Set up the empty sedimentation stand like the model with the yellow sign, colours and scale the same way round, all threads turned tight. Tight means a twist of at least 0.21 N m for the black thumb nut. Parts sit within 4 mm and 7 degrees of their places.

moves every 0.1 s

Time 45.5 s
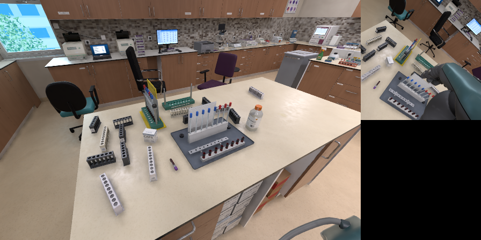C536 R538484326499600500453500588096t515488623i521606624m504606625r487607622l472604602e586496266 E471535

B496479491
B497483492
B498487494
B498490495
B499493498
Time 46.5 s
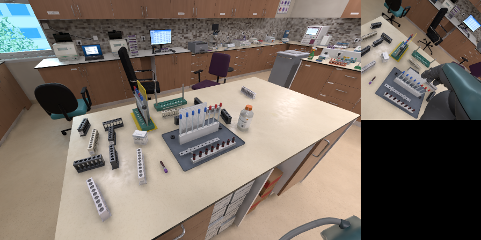C536 R538484326500600500453500588096t515488623i521606624m504606625r487607622l472604602e588496267 E471535

hold
R504509508t500505501i500495501m500495500r500495500l500497502
R508521517500501500500t500510501i500490501m500489500r500489500l500492504
R511533525500502499500t500511501i500488501m500488500r500488500l500491504
R512540527501502499500t500513500i500488500m500488500r500488500l501492504
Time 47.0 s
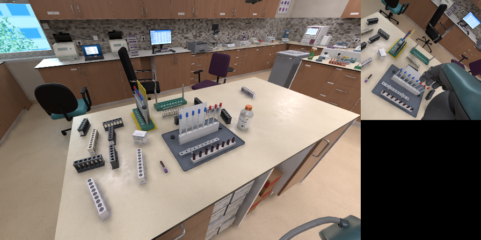C536 R542494334500600500455501589082t515498624i521594626m504595625r488595622l472596606e592501270 E471535

R512544527t500512500i500489500m500488500r500488500l501494503
R512545526501502500500t500512500i500489500m500488500r500488500l500491503
R512545526t500514500i500489500m500488500r500488500l500491502
R512544525500502499500t500512500i500488500m500488500r500488500l500489501
R512545525500502499500t500510500i500488500m500488500r500488500l500494499
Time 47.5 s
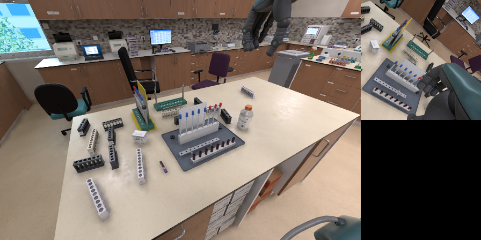C536 R549519349501600500457501590044t515517624i521576626m504577625r488577622l473581611e602517277 E471535

R512545526501502499500t500509500i500489500m500489500r500490500
R512545526501503499500t500507500i500494500m500495500r500495500l499494499
R512545526501503498500t500503500i500497500m500496500r500497500l500492500
R512545526501504498500t500499500i500499500m500499500l500496500
R512545525501504498500t500504499i500496499m500497499l500496500
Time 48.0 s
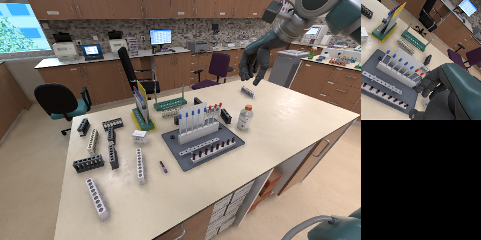C536 R556544363503600501462501593030t515524624i521568626m504568625r488569622l473573610e607534284 E471535

R512545525501505498500t500502500i500499500m500499500l500499500
R513545526501505498500t500504500i500498500m500499500l500498500
R512545526501506498500t500500501i500502500m500501500e501529509
R512545526501506498500t500499500e501515503
R512544525501507497500t500499500e499513505
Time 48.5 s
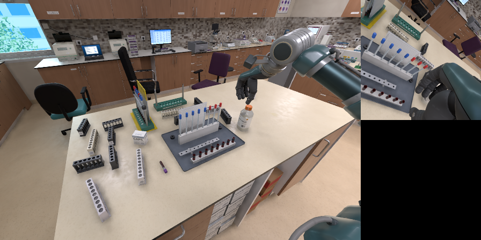C536 R562569378507600501471501596027t515526625i521568625m504568625r488569622l472571610e608550289 E471535

R512544526501507497500
R512545527501507497500
R513545527501508496500
R512545526501509496500
R512545525501509497500
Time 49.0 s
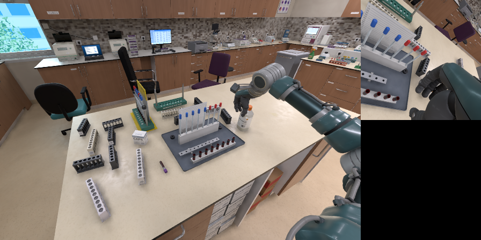C536 R569593393513599501485501599027t515526624i521568625m504568625r488569622l472571610e605563296 E471535

R513545525501509497500
R513546525501509496500
R512546525501509496500
R512546524501508496500
R511544521501507497500
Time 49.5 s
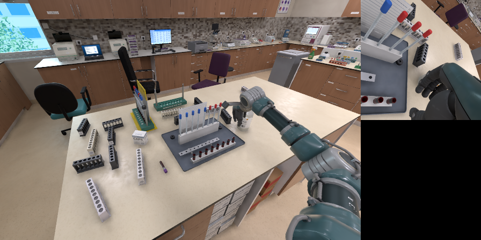C536 R576618407519598499500501600027t515526624i521568625m504568625r488569622l472571610e595580304 E471535

R509541516501506497500
R505533508
R502525501
R501513497
hold
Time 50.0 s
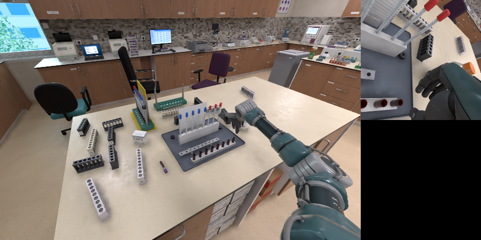C536 R578632410521598499504501600027t515526624i521568625m504568625r488569622l472571610e590588306 E471535

R500499498
hold
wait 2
R499498498
R499497497
hold
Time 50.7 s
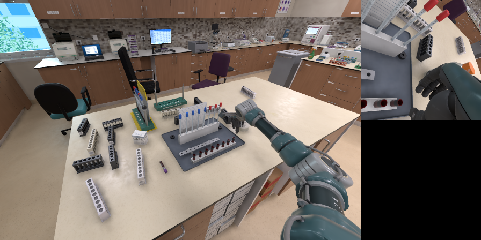C536 R578632410521598499504500600027t515526624i521568625m504568625r488569622l472571610e591588306 E471535

hold
hold
R500510498
R500521499
R501527499
R501527499501499500500
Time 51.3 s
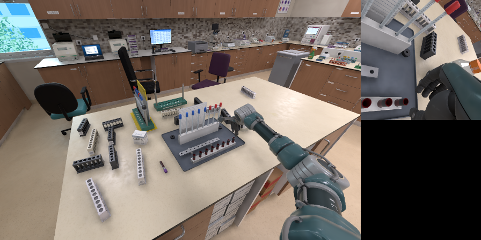C536 R578639410521598499504500600027t515526624i521568625m504568625r488569622l472571610e590590306 E471535

R501527499
R501524499
R500519498500500500500
R499515498
R500507498
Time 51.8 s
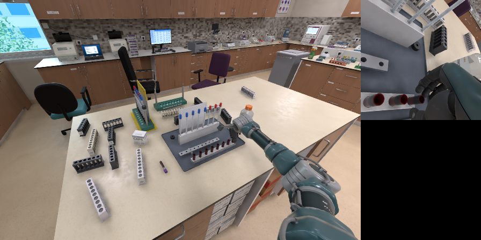C536 R578651410521598499503500600027t515526624i521568625m504568625r488569622l472571610e587595305 E471535

R499502498
hold
hold
Rt500505500i501497500m499497500
Rt500508499i501494499m500494498
Rt500509499
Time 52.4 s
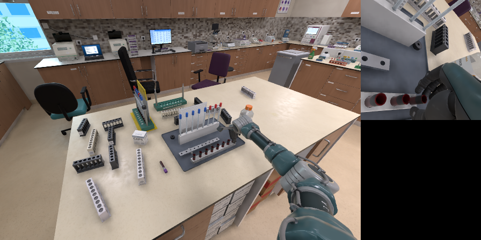C536 R578652410521598499503500600021t515530624i522565625m503565625r488569622l472571610e587595305 E471535

Rt501509499i500494499m500494498
Rt501508499i500494498m500495498
Rt502508498i500494498m500495497
Rt501510497i499494498m501495497
Rt501511497i499494498m501495497
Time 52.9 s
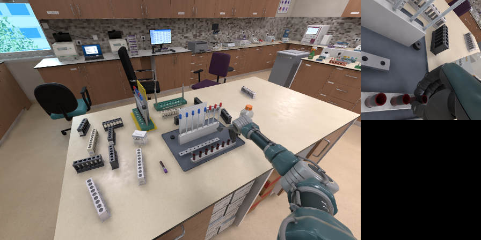C536 R578652410521598499503500600007t516537623i522559623m504559621r488569622l472571610e587595305 E471535

Rt500511497m501495497
Rt499511497
Rt498511496
hold
R500496498
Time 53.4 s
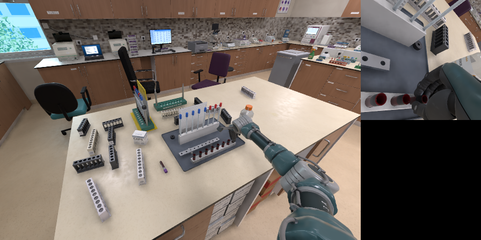C536 R578652410521598499503500600007t515538624i522559623m504559621r488569622l472571610e587595305 E471535

R500483498
R500467498
R499454498
R499447498
R499445498
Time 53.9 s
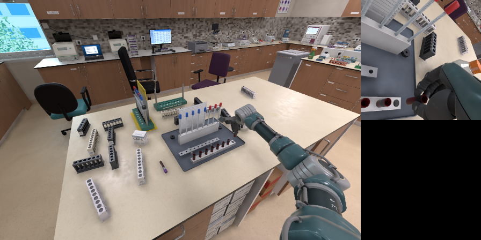C536 R578635410521598500503500600006t515538624i522559623m504560621r488569622l472571610e590589305 E471535

R499445498
R499445498
R499445497
R500445497
R500446498
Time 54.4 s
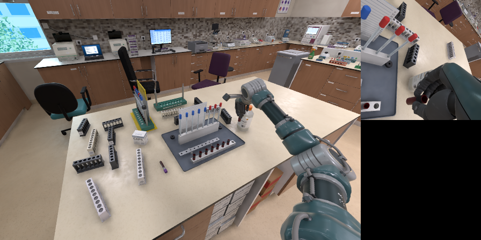C536 R578605410521598500503500600006t515538624i522559623m504560621r488569622l472571610e590580309 E471535

R499446498
R498446498
R499446497
R499448497500499500500
R500456498
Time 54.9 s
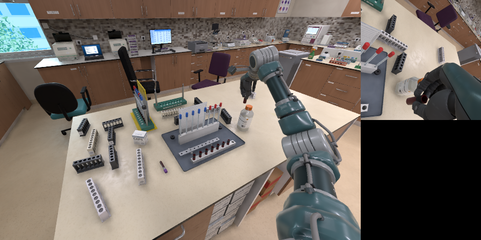C536 R578577410521598500503500600006t515538624i522559623m504560621r488569622l472571610e584572317 E471535

R500466498500500500500
R499481498
hold
hold
hold
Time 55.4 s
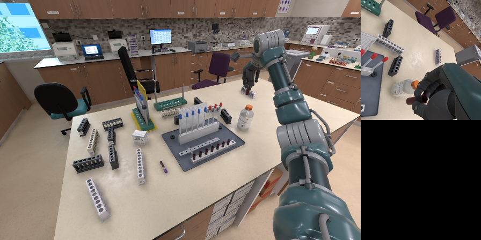C536 R578568410521598499503500600006t515538624i522559623m504560621r488569622l472571610e580567320 E471535

hold
hold
R499499497
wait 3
B500502499
B500507498
B500515495
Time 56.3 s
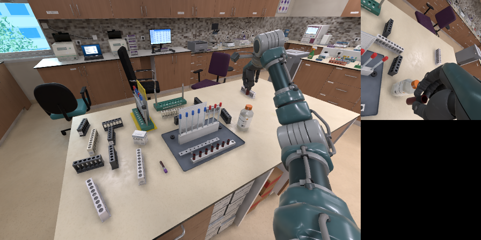C536 R578568410521598499503500600006t515538624i522559623m504560621r488569622l472571610e580567319 E471535

B500523492
B500531488
B500539486
B501546484
B501551482
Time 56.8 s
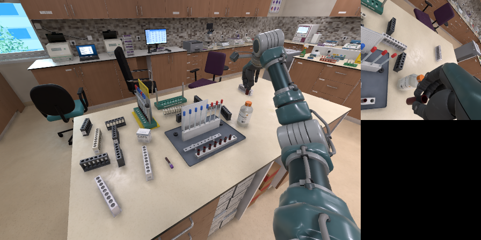C536 R578568410521598500503500600006t515538624i522559623m504560621r488569622l472571610e579568319 E471535

R499500498 B501556480
B501561478
B501565476
B501568475
B501571475
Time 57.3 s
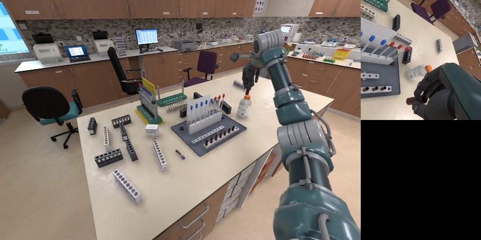C536 R578568410521598500503500600006t515538624i522559623m504560621r488569622l472571610e580568319 E471535

B501572474
B502573473
B502572474
B502571474
B501569475
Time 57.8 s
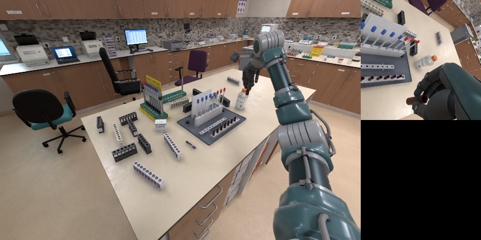C536 R578568410521598500503500600006t515538624i522559623m504560621r488569622l472571610e580568320 E471535

B501566476
B501562478
B501557480
B501552481
B500546483
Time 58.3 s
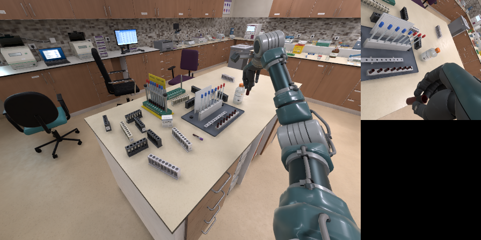C536 R579568410521598500503500600006t515538624i522559623m504560621r488569622l472571610e581568320 E471535

B500539485
B500532489
B500525491
B500517494
B500509497
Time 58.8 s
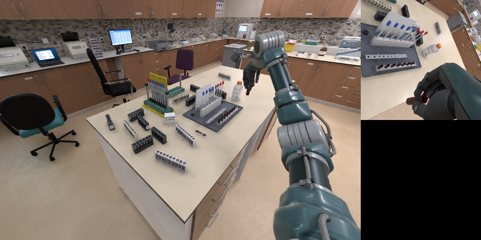C536 R579568411521598500503500600006t515538624i522559623m504560621r488569622l472571610e581568320 E471535

B501503499
B504502498
B508504496
R496498498500500500500 B512508495
B516512494
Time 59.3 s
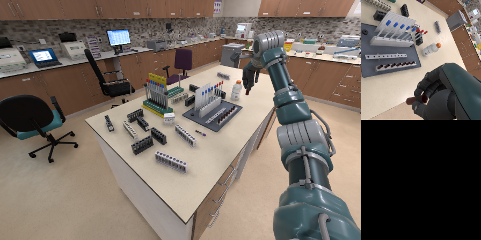C536 R578568410521598499503500600006t515538624i522559623m504560621r488569622l472571610e579568320 E471535

B520515492
B524517489
B527519488
B531521487
B534523485
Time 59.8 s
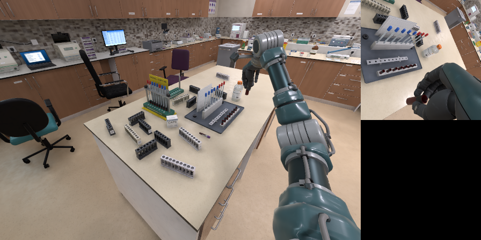C536 R578568410521598499503500600006t515538624i522559623m504560621r488569622l472571610e579568320 E471535

B538525483
B541527483
B544529482
B546531480
B548533479
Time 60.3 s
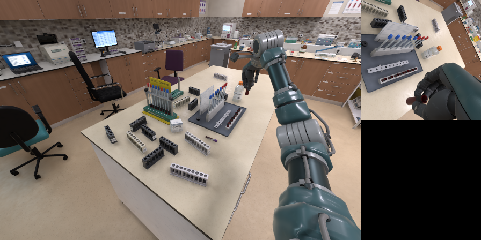C536 R578568410521598499503500600006t515538624i522559623m504560621r488569622l472571610e580568320 E471535

R500499497 B550534478
B552535478
B554535477
B555536477
B556537476
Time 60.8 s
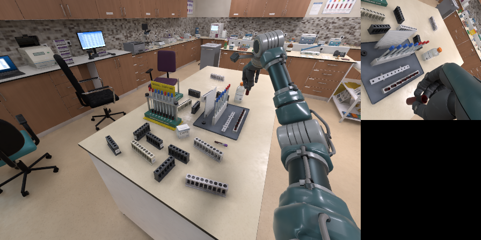C536 R578568410521598499503500600006t515538624i522559623m504560621r488569622l472571610e580568320 E471535

B557538476
B558538475
B557538475
B557538476
B556537476
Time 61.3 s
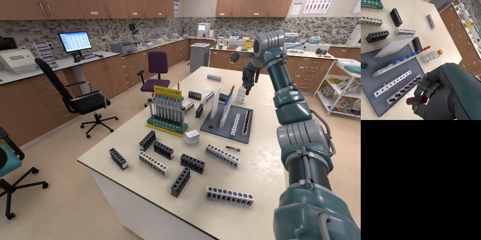C536 R578568410521598499503500600006t515538624i522559623m504560621r488569622l472571610e580568320 E471535

B555537476
B554536477
B553535478
B551534478
B549533479
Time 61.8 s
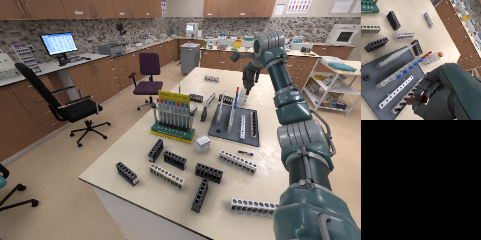C536 R578568410521598499503500600006t515538624i522559623m504560621r488569622l472571610e581568320 E471535

B547531480
B544529481
B541528482
B538526483
B535524485
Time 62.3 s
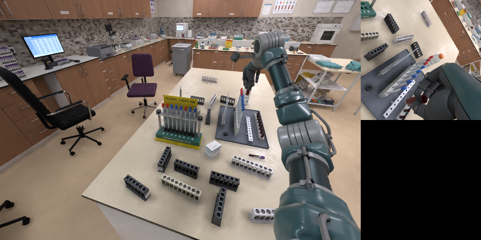C536 R579568410521598499503500600006t515538624i522559623m504560621r488569622l472571610e581568319 E471535

B532521487
B528519488
B524517489
B520514491
B517511493
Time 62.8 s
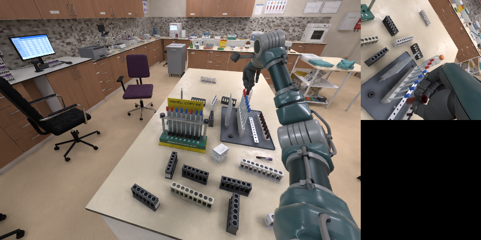C536 R579568410521598499503500600006t515538624i522559623m504560621r488569622l472571610e581568319 E471535

B513509494
B509506496
B504503498
B502502499
B502505498
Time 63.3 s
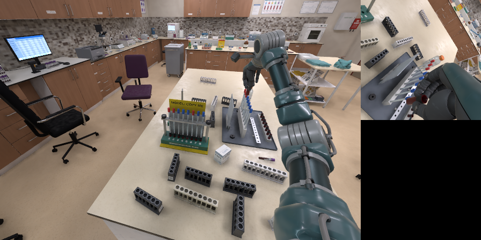C536 R579568410521598499503500600006t515538624i522559623m504560621r488569622l472571610e581568319 E471535

B505510496
B507516494
B510521492
B513526490
B516531488
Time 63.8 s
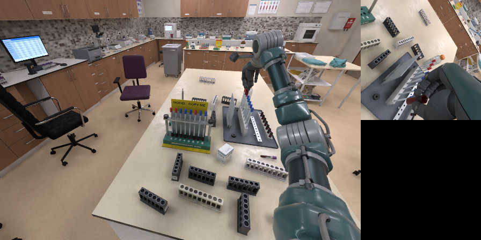C536 R577568410521598499503500600006t515538624i522559623m504560621r488569622l472571610e579568320 E471535

B517536486
B519540484
B522544483
B524548481
B525552480
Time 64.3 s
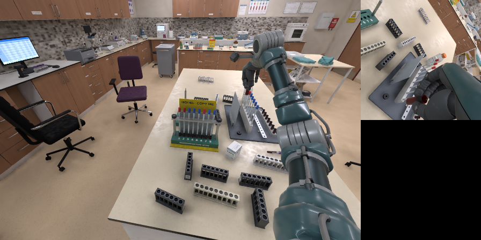C536 R578568410521598499503500600006t515538624i522559623m504560621r488569622l472571610e580568320 E471535

B527555478
B529558477
B530560476
B531562476
B532564475
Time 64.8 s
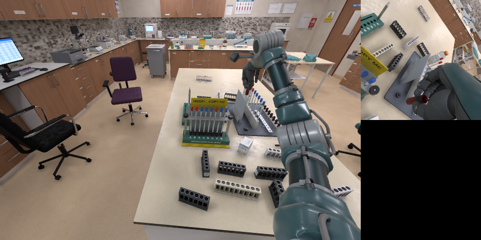C536 R578568410521598499503500600006t515538624i522559623m504560621r488569622l472571610e580568320 E471535

B533566474
B534567473
B534567473
B534567473
B533567474
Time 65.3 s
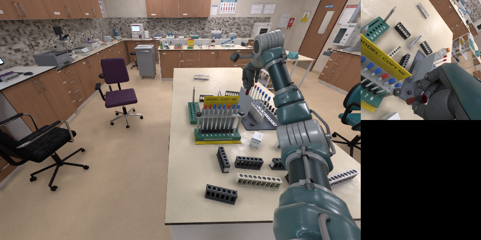C536 R578568410521598499503500600006t515538624i522559623m504560621r488569622l472571610e580568320 E471535

B533566474
B533565475
B532563475
B531561475
B529559476
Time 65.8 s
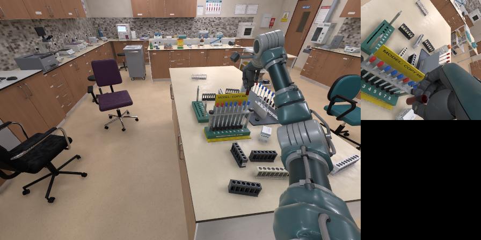C536 R578568410521598499503500600006t515538624i522559623m504560621r488569622l472571610e581568320 E471535

B528557478
B526553479
B525550480
B523546482
B521542484
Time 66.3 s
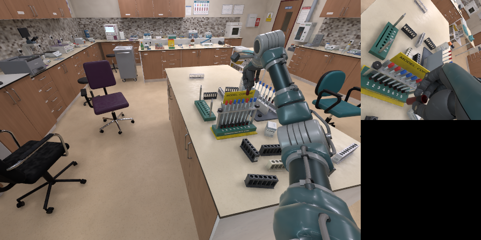C536 R579568410521598499503500600006t515538624i522559623m504560621r488569622l472571610e581568320 E471535

B518537485
B516533487
B513528489
B511524491
B509518492
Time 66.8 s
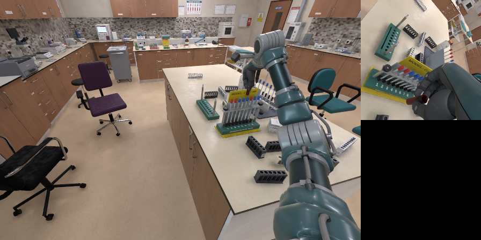C536 R579568410521598499503500600006t515538624i522559623m504560621r488569622l472571610e581568320 E471535

B507513495
B504508497
hold
B504500498
B510498496
